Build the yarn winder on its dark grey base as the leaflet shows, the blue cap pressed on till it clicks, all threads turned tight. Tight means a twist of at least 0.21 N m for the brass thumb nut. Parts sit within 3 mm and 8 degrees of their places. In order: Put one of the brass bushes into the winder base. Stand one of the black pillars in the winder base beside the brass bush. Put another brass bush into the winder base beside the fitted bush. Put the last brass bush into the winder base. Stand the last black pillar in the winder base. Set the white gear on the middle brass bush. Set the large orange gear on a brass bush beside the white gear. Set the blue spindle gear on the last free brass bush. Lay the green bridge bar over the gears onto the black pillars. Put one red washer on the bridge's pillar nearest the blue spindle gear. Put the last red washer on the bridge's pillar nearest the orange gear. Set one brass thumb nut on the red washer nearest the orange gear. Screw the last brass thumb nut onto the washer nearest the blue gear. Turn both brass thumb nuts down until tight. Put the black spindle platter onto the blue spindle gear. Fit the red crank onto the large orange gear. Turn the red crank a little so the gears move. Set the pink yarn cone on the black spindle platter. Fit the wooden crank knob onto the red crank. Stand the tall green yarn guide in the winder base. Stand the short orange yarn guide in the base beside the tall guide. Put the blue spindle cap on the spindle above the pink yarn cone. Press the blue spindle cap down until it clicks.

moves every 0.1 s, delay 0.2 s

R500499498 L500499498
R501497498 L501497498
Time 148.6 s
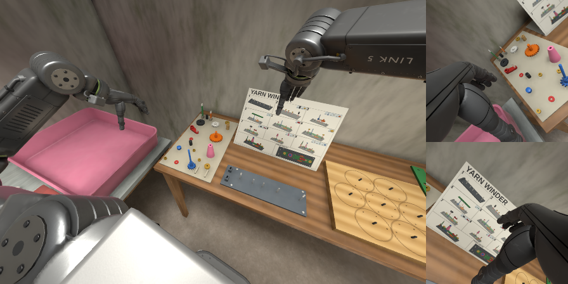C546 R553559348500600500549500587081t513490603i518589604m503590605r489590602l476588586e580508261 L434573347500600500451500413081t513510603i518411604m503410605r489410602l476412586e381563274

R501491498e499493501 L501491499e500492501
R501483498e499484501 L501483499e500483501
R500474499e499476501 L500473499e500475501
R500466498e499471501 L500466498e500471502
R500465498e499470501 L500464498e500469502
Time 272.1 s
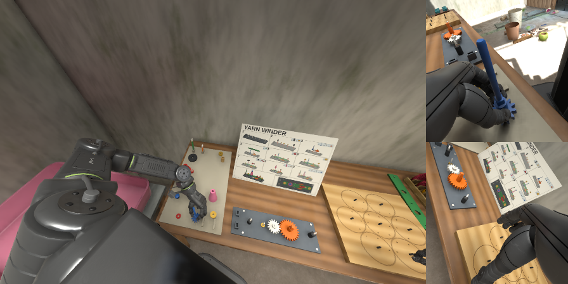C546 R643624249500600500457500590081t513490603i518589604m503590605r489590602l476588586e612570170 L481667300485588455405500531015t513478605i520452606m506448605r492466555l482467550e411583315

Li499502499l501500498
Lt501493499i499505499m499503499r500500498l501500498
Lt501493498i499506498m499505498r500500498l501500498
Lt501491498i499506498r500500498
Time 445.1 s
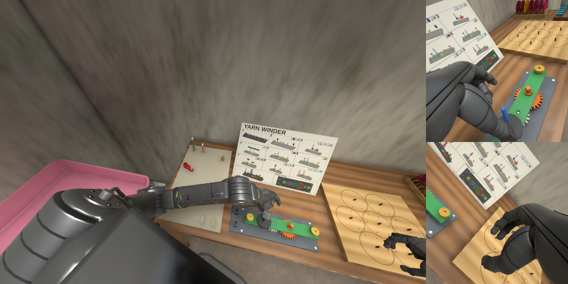C546 R623622261500600500507500600034t512516604i520562605m505562605r491534555l482533550e614545172 L552635294531589465425500434067t513507604i517413605m504443599r492466555l481466549e448620297

Lm501485500
hold
L497499501t500498501i500501500m500503500l501501501
L489501508502501501500t500492501i500507500m500511500
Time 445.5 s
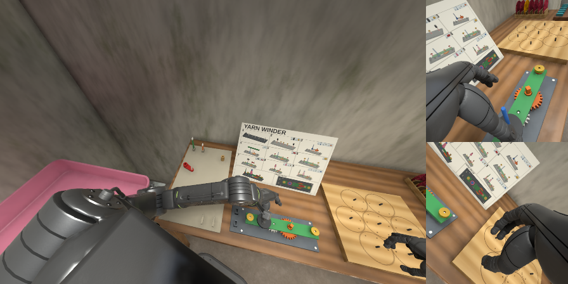C546 R623622261500600500507500600034t512516604i520562605m505562605r491534555l482533550e614545172 L552635294531589465425500434081t513510603i520414605m505411605r492466555l481466549e448620297

L477503518503502502500t500489501i500509500m500512500e478489513
L463505530504504503500t500489501i500507499m500512500e463481519
L452507539505505504500i500508499m500512500e452474522
L445508545506506505500t500496499i500510500m500512500
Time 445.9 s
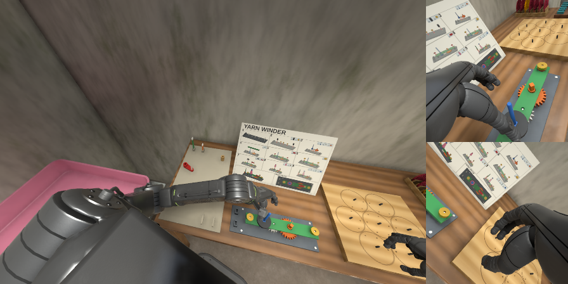C546 R623622261500600500507500600034t512516604i520562605m505562605r491534555l482533550e614545172 L546636299529590467424500435064t513500606i520424606m505424605r492466555l482467550e443618300

L442508546507506505500t500496498i500511500m500505500
L441508547507506505500t500493499i500505500m500505500
L441509547508506505500t500490500i500504500
L441510547507506505500t500498500
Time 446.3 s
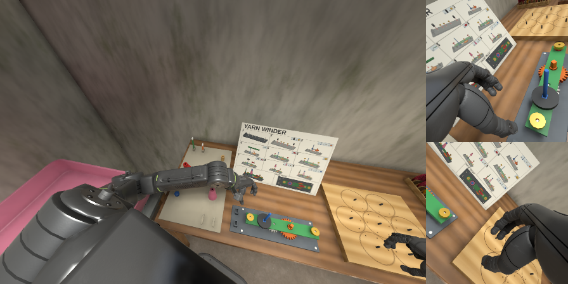C546 R623622261500600500507500600034t512516604i520562605m505562605r491534555l482533550e615545172 L530639312522593471420500440046t513493605i520435606m505434605r492466555l482467550e426608306

L441511547507506505500t500492499i500507499m500506498r500500499l500500499
L441511547507506505500t500497500i500501500m500500499r500500501l501500500
L441512547508506505500t500495500i500502500m500501500r500501500l501500500
L442512547508506505500t500499500i500497500m500497501r500500501l500500501
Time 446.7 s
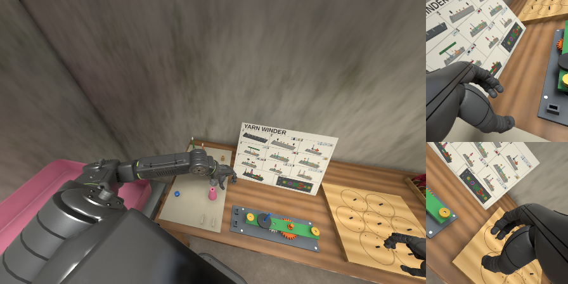C546 R623622261500600500507500600034t512516604i520562605m505562605r491534555l482533550e615545172 L511642327515596477416500446033t513485604i520439605m505440604r492466555l482467550e412595308

L442513547508506505500
L442514546508506505500
L442515546508506504500
L442516546508506504500r500500499
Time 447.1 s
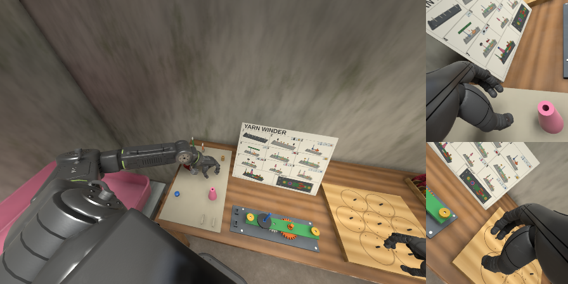C546 R623622261500600500507500600034t512516604i520562605m505562605r491534555l482533550e615545172 L493647342509598484413500452035t513484604i520437605m505437605r492466556l482467550e404584308

L442516546509506504500
L442516546510507504500
L443516544511507505500
L450516539509506504500
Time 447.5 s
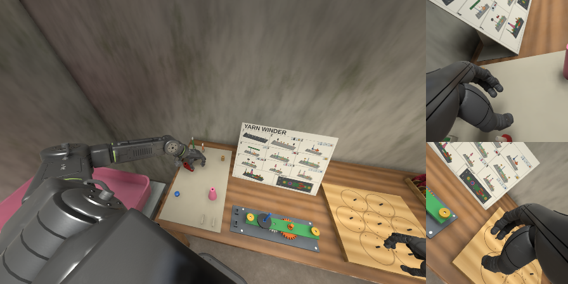C546 R623622261500600500507500600034t512516604i520562605m505562605r491534555l482533550e615545172 L476652357504600492409501457035t513484604i520437605m505437605r492466555l482467550e401579307

L459515532
L473511520
hold
hold
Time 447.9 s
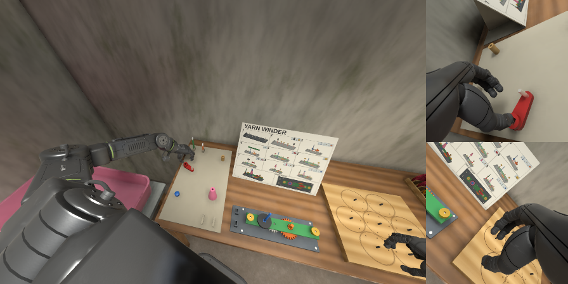C546 R623622261500600500507500600034t512516604i520562605m505562605r491534555l482533550e615545171 L462657368501600499407501462035t513484604i520437605m505437605r492466555l482467550e402581307

hold
hold
hold
L500510499
L500520498
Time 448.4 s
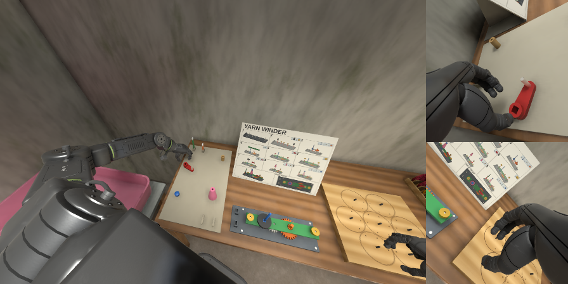C546 R623622261500600500507500600034t512516604i520562605m505562605r491534555l482533550e615545172 L460657369501600500407500462035t513484604i520437605m505437605r492466555l482467550e402581307

L500529498500500501500
L500531498
L500523499
L500514499
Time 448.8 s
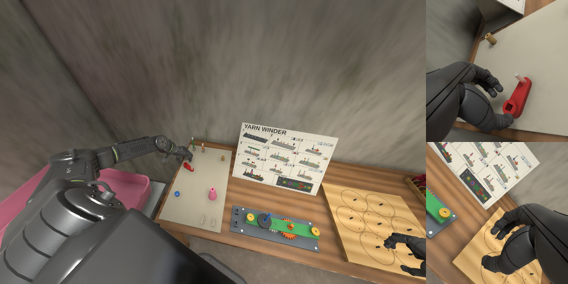C546 R623622261500600500507500600034t512516604i520562605m505562605r491534555l482533550e615545172 L460664369500600500407500462035t513484604i520437605m505437605r492466555l482467550e404586306

hold
Lt500498500i500502500m500503500
Lt500496500i500504500m500505500
Li500504500m500505500
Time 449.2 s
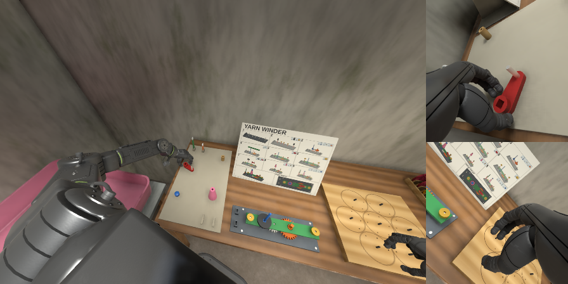C546 R623622261500600500507500600034t512516604i520562605m505562605r491534555l482533550e615545171 L460668369500600500407500462034t513484604i520437605m505437605r492466555l482467550e406589306

Lt500496500i500504500m500505500
Lt500497500i500504500m500505500
Lt500497500i500504500m500505500
Lt500502500i500505500m500505500
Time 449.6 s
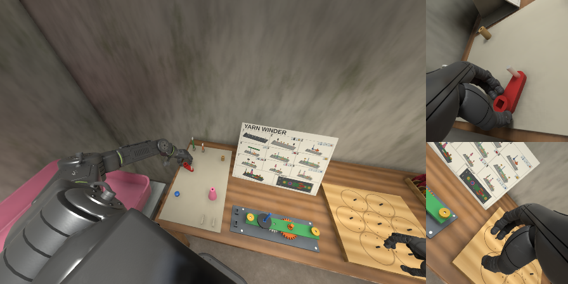C546 R623622261500600500507500600034t512516604i520562605m505562605r491534555l482533550e615545172 L460668369500600500407500462025t513480604i520441605m505444605r492466555l482467550e406589306

Li501500500m500505500
Lt500496500i500501500m500501500
Lt501488498i500502499m500501499r500500499l500500498
Lt501483496i499505498m500504497r500500497
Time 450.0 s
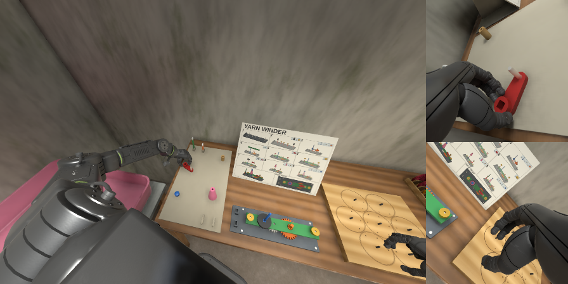C546 R623622261500600500507500600034t512516604i520562605m505562605r491534555l482533550e615545172 L460668369500600500407500462024t513482605i520443605m505448606r492466555l482467550e406589306

Lt501484496i499507498m499506497l501500498
Li499509498m499509496l501499498
Lr500500498
Lr500500498l500500498
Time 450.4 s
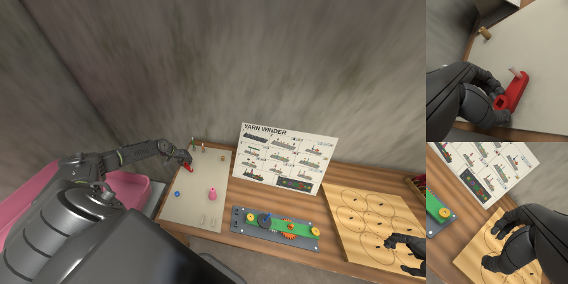C546 R623622261500600500507500600034t512516604i520562605m505562605r491534555l482533550e615545172 L460668369500600500407500462021t512478604i520443605m505446605r492466553l482467548e406589306

Lr500500498l500500498
hold
Lt502486496m500508497r500500498l500500498
hold
L501499498
L510495495r500499498l500499499
L522489490e499492504
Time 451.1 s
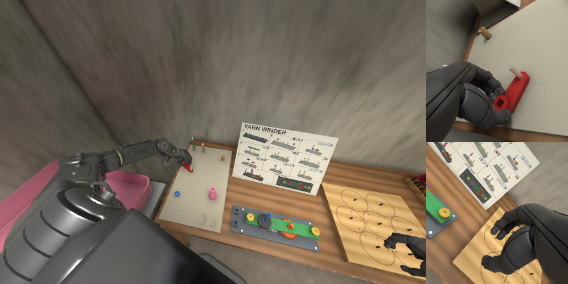C546 R623622261500600500507500600034t512516604i520562605m505562605r491534555l482533550e615545172 L460668369500600500407500462020t513478604i520444605m505447605r492466549l482467544e406589306

L538485484501501499500t502486496m500509496l500499499e501492506
L551483478501502499500
L561484473500503499500
L565484471500503499500r500499500
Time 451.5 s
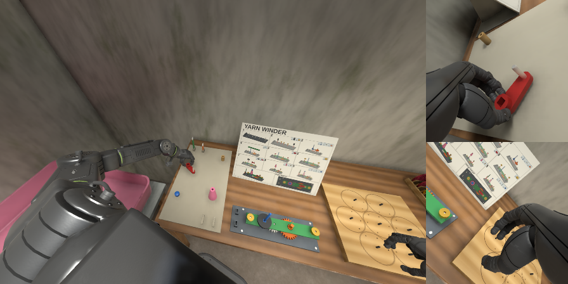C546 R623622261500600500507500600034t512516604i520562605m505562605r491534555l482533550e615545171 L468665366500600500407500463018t513477604i520445605m505447605r492466547l482465543e406587308

L566484471
L566485471500502499500
L566485470501502498500
L565485469
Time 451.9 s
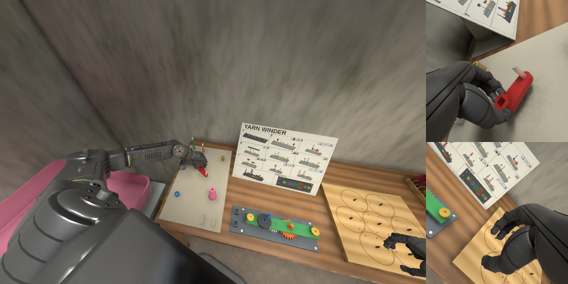C546 R623622261500600500507500600034t512516604i520562605m505562605r491534555l482533550e615545172 L487661358500600500406500465018t514477604i520445605m506447605r492465547l482465543e411590310

L564485467500502498500
L563485466500502499500
L562486463500502499500
L561487461501502499500
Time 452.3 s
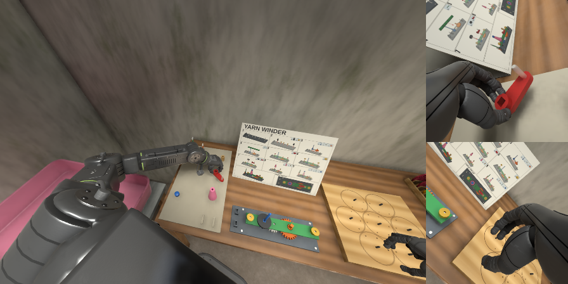C546 R623622261500600500507500600034t512516604i520562605m505562605r491534555l482533550e615545172 L508657348501600501406502467018t514477604i520445605m506447605r492465547l482465543e420597312

L559487459501502498500
L558488457501502498500
L556488455500502499500
L555489453500503499500
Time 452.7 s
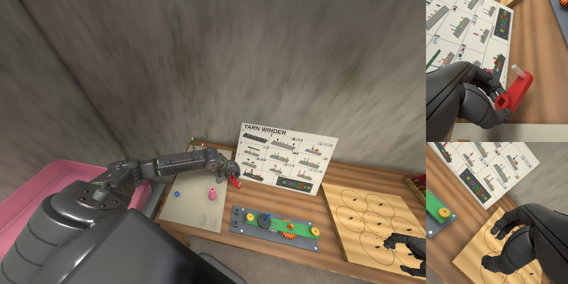C546 R623622261500600500507500600034t512516604i520562605m505562605r491534555l482533550e615545172 L527653336502600501405503470018t514477604i520445605m506447605r492465547l482465543e433605312

L554489452
L552490450500502499500
L551490448501502499500
L550490447500502498500e551513486
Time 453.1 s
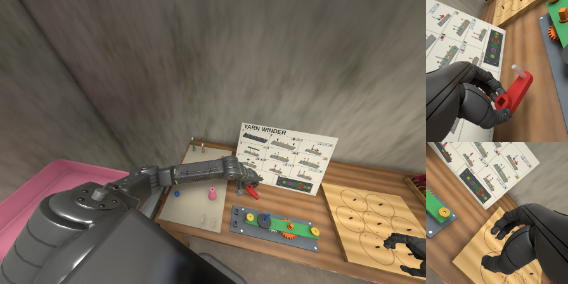C546 R623622261500600500507500600034t512516604i520562605m505562605r491534555l482533550e614545172 L544650322503600501404503472018t514477604i520445605m506447605r492465547l482465543e448612309

L549490447501503498500
L549491446e553503488
L548494446500503499500e553499489
L547499448500502499500e551498486
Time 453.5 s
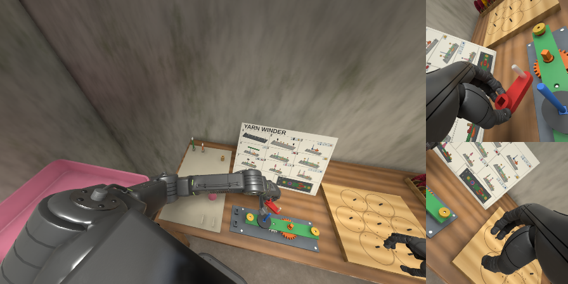C546 R623622261500600500507500600034t512516604i520562605m505562605r491534555l482533550e614545172 L560647306504600502404504474018t514477604i520445605m506447605r492465547l482465543e464616305

L537511458500502499500
L526519471
L513518484
hold
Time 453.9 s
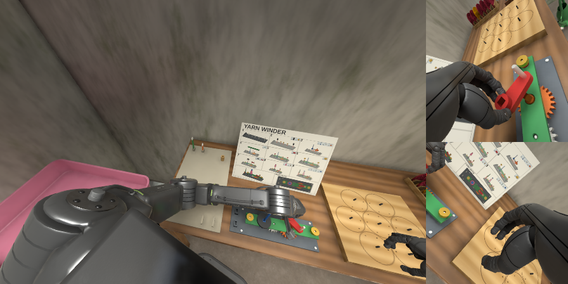C546 R623622261500600500507500600034t512516604i520562605m505562605r491534555l482533550e614545172 L574647291505600502403505476018t514477604i520445605m506447605r492465547l482465543e477615300

L500504497
L499501499
hold
hold
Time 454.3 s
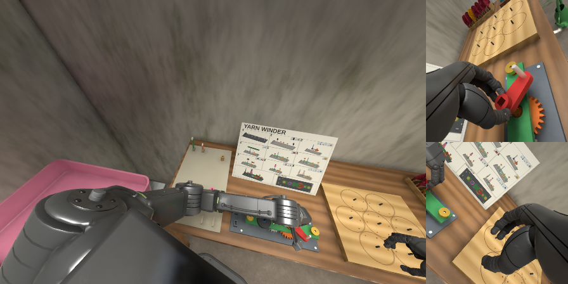C546 R623622261500600500507500600034t512516604i520562605m505562605r491534555l482533550e614545172 L577651288505600502403505477018t514477604i520445605m506447605r492465547l482465543e478616298

hold
L498500501500496498500
L497500502501493497500
L497501502501493497500
L497503501501494498500
